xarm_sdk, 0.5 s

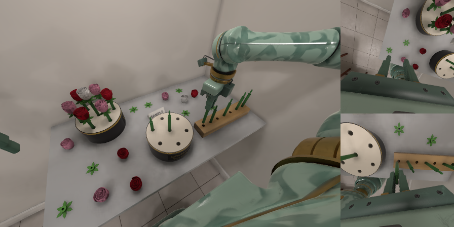R 378 -326 173, 1 2 -100, 29 -96 -1, 11. L 410 209 275, 6 1 -100, 13 -99 0, 34. Base. Camera 159 -38 511, 57 -31 -76, -48 -88 0
right.set_servo_cartesian([377.7, -326.4, 173.5, -179.4, -1.1, 16.7])
right.set_gripper_position(83)
left.set_servo_cartesian([410.1, 209.1, 275.2, -179.8, -3.7, 7.3])
left.set_gripper_position(266)
base.move(0.0, 0.0, 0.0)

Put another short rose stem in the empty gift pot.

right.set_servo_cartesian([373.9, -215.1, 225.2, -179.4, -0.8, 16.7])
right.set_gripper_position(60)
left.set_servo_cartesian([410.2, 209.6, 274.3, -179.8, -3.7, 7.3])
base.move(0.2, -0.1, 0.0)
